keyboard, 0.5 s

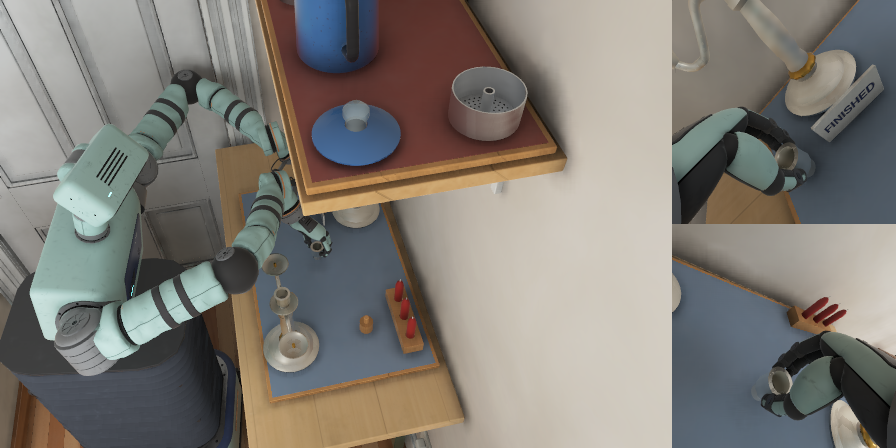R -77 1196 892, 0 100 0, 84 0 -54, 24, tips 12 20 104, 20 57 105, 5 57 105. L -94 1224 1136, 0 100 0, -98 0 -19, 25, tips 13 -21 104, 20 -58 105, 6 -59 105. Base. Camera 1273, -2 78 63, 100 3 0

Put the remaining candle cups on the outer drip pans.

R> a2 r87 s25 q20 x15 L> x15 thumb -2 0 0
